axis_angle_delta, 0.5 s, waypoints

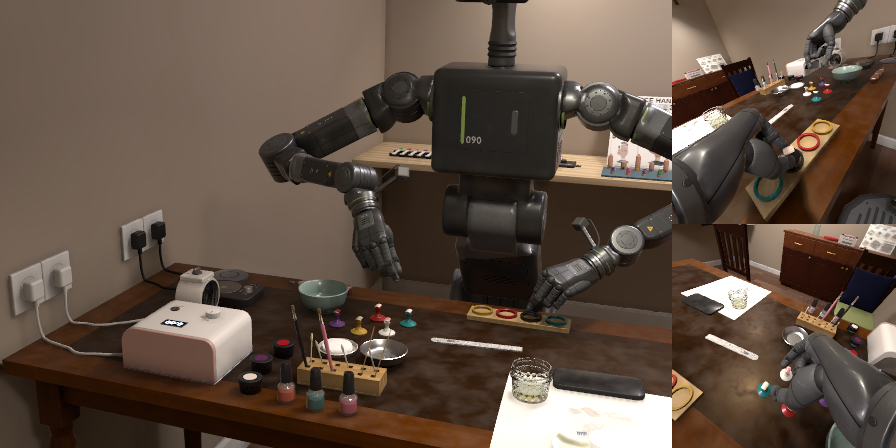R 392 -129 115, -8 45 -89, 98 17 0, 18, tips 15 23 124, 15 70 125, 6 43 74, -10 40 66, -21 39 60. L 291 141 41, 2 -53 -85, -82 48 -32, 1, tips 16 -33 125, 17 -52 126, 7 -45 65, -10 -43 58, -22 -41 52. Base. Camera 1889 291 662, -90 -33 -28, -35 94 0

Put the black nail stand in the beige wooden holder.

right position: 0.0 0.0 0.0; rotation: 0.22 0.97 -0.04 0.1; gripper: 1.8; thumb: 0.0 0.0 0.1; index: 0.1 0.0 0.0; middle: -0.1 0.0 0.0; ring: 0.0 0.0 -0.1; little: 0.1 0.0 0.0
left position: 0.3 -0.2 -0.5; rotation: 0.50 0.87 0.03 11.8; gripper: 0.0; thumb: 0.1 -0.8 -0.2; index: 0.0 0.3 -0.1; middle: 0.0 0.0 0.1; ring: 0.0 0.1 0.1; little: 0.0 0.1 0.1
base: 0.0 0.0 0.0
